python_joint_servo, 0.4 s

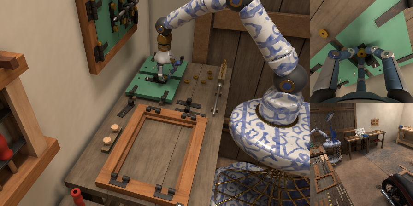R joints 13 36 0 90 -1 55 -37, 555 -116 864, -1 -1 -100, 91 41 -1, 19, tips 0 -17 146, 15 9 146, -15 8 146. Torso joints 464. Base. Camera 275 882 1557, 24 -73 -64, -95 -30 -1
arm.servo_j([0.230, 0.628, 0.006, 1.566, -0.015, 0.958, -0.637])
arm.gripper.move(0.019)
arm.move_thumb(0.000, -0.017, 0.146)
arm.move_index(0.015, 0.009, 0.146)
arm.move_middle(-0.015, 0.008, 0.146)
torso.move(0.464)
base.move(0.000, 0.000, 0.000)

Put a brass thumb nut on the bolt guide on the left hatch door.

arm.servo_j([0.230, 0.644, 0.005, 1.573, -0.016, 0.935, -0.637])
arm.gripper.move(0.004)
arm.move_thumb(0.000, -0.008, 0.142)
arm.move_index(0.005, 0.002, 0.141)
arm.move_middle(-0.003, 0.003, 0.140)
